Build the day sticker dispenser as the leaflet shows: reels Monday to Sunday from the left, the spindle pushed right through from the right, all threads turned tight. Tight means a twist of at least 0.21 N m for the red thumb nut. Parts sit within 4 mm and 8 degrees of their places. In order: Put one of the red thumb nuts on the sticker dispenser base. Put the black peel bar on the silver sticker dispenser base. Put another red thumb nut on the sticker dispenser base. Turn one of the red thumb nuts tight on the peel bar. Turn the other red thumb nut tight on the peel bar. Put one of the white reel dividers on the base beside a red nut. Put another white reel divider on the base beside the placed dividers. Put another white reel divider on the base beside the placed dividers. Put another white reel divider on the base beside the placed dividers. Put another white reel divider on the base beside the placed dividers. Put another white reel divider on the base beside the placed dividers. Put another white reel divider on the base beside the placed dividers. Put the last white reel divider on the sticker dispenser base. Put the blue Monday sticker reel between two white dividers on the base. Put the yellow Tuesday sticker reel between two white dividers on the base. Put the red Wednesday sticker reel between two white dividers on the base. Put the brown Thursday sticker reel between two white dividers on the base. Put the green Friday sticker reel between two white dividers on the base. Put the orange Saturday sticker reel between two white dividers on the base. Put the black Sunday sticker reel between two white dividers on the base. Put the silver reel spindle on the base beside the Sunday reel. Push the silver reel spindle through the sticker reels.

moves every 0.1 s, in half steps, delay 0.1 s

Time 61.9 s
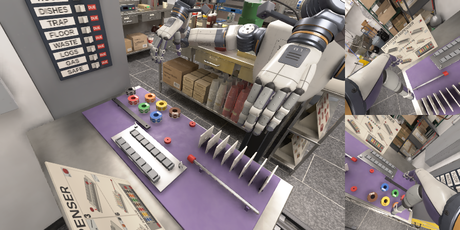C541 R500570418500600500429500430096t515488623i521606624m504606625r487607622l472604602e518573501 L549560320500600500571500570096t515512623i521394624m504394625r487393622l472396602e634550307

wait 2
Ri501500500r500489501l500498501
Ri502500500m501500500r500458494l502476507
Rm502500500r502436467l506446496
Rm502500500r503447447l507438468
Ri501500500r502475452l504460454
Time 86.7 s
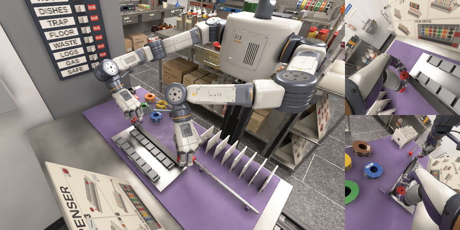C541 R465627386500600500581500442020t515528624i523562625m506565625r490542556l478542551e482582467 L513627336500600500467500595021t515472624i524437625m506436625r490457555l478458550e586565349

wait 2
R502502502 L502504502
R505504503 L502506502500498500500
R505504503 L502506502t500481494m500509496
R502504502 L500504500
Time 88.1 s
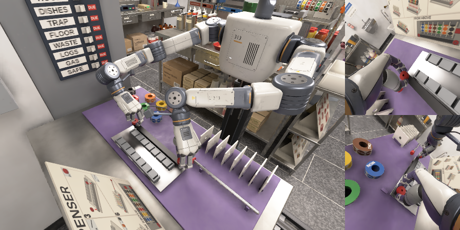C541 R465630386500600500581500442020t515528624i523562625m506564625r490542556l478542551e482584468 L513630336500600500467500594021t514472624i524437625m506436625r490457555l478458550e586567350

hold
R500498500500516500500 L502500502500516500500
R500498500500536500500 L502500502500536500500t503481494m500509497
R498498500500566502500t500520494i499492498r499501500 L502500500500566502500e548480465
R498498500500590502500 L502500500500590500500
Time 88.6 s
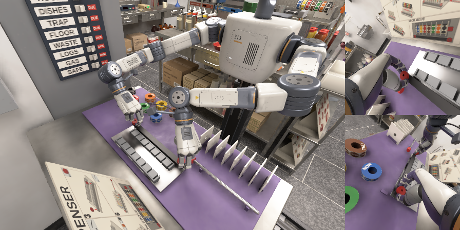C541 R465630386500600500566500425020t515528624i523562625m506564625r490543556l478542551e481587475 L514630336500600500489500599021t515472624i524437625m506436625r490457555l478458550e591565346

R498498500500602500500 L502500500502602500500
R498500500498600500500 L500502500502600500500
R498500500498598500500 L500502500500598502500t499481494i498512496e577492466
R498500502498596500500 L502502502500596502500
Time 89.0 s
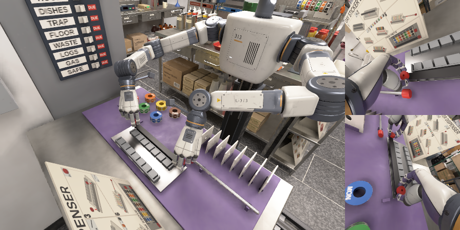C541 R465630386500600500503500400020t514529624i524563626m506565626r490543556l478542551e478588490 L514630336500600500555500584021t517472624i524436626m506436625r490457555l478458550e607563338

R498498502500592500500 L502502502500592500500
R498498502500588500500e500502502 L502502500502588500500e546490485
R498500502500584502500e506516477 L502502500502584500500
R498498502500578502500 L502502500500578502500
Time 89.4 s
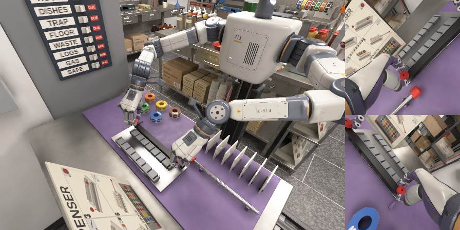C541 R465630386500600499446499416020t514529624i524563626m506566626r490543556l478542551e479589490 L513630336500600500593500537021t516472624i524436625m506436625r490457555l478458550e616561335

R498498502502574500500 L502502500500572502500
R498498502502572500500t502518494i499491497m499487495 L502502500502570500500
R499498504502574500500 L502500500502574500500e496548503
R499498504502578500500 L500500500500578500500e483572509
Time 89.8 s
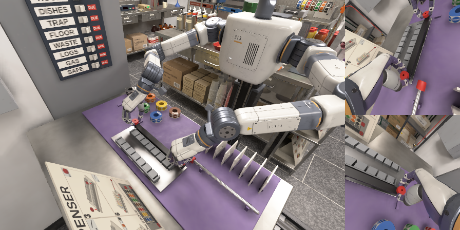C541 R465630386500600499412499452020t515529624i525563626m506566626r490543556l478542551e481593481 L513630336500600500599500489021t515472624i524437625m506436625r490457555l478458550e618566334

R499498504502582500500 L500500500500582500500e469588520
R499498504504592499500 L502500500500592500500
R501498504504596499500e534500410 L502500500502596500500t499482495
R501498504504568499500 L502500500502566502500
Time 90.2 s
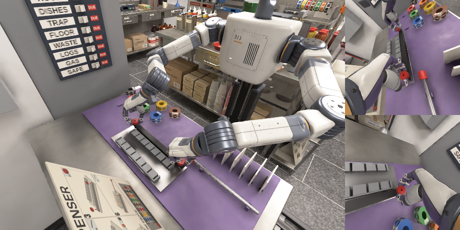C541 R465630386500600499400500502020t516529624i525563626m506565626r490543556l478542551e485594471 L514630336500600500580500440021t515472624i524436625m506436625r490457555l478458550e612578337

hold
R503498506502506500500 L502500500500506500500
hold
L500500500
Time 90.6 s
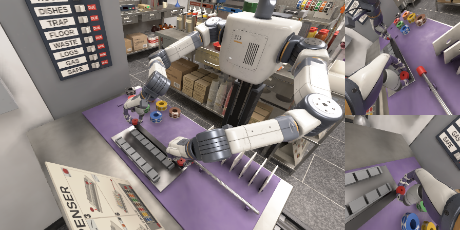C541 R465630386499600499403500524020t516529624i525563625m506565626r490543556l478542551e488594463 L514630336500600501566501425021t515472624i524437625m506436625r490457555l478458550e604579341

hold
R503498504502498500500t499510498i499496499m500494498 L500500500500498500500t500490498i499506499m500504499
R503498504502494500500t500499500i500499500m500499500 L502500500500494500500t501500500i500500501m500501500
R503498504502480500500t500498500i500502500m500502500 L502500500500480500500t500502500i500498500m500498500
R503500504502460498500t500496500i500504500m500504500 L502502500500460500500t500504500i500496500m500496500
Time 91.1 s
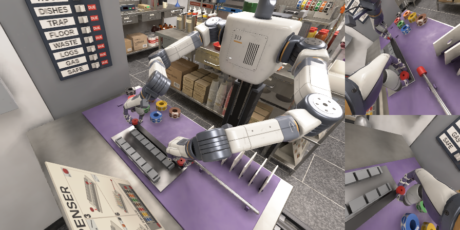C541 R465630386499600499402499518023t517527625i525564626m506566626r490543556l478542551e487594464 L514630336500600501570501429024t515474624i524435626m506435626r490457555l478458550e605579340

R503500504502440498500t499495499i500507499m500506499r500499502l500499501 L500502500500440498500t500504500i500496499m500496500
R500500502502426500500t498495500i499507500m500504500r500500504l501498505 L500500500500426500500
R500500502500416500500t499499500i499504500r500499505l500499503e471488574 L500498500498416500500t500501500i500497500m500497500r500501502l500501501
R500500502500416498500i499501500r500499503l501498506 L500498502498416500500r500504504l501502505
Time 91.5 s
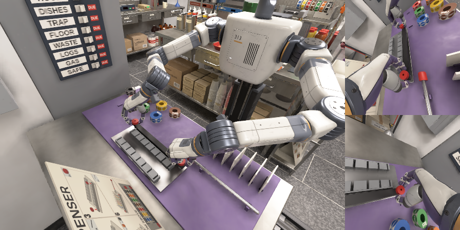C541 R465630386499600500404499472035t515522624i524571626m506571626r490542560l478540554e483593476 L514631336500600500595500468032t515478624i524431625m506431626r490457556l478458551e616577336

R500500502500416498500i500499500r501497504 L500498502500416500500t500499500m500499499r500501505l500502504
R500500500500418500500i500499500r500498504 L498500502502418502500r500501503l501502506
R498502500500416500500t499500500r500499504l500500502 L500502500500416500500r500500506
R498500498500412498500e488474543 L498500500500412500500l501501504
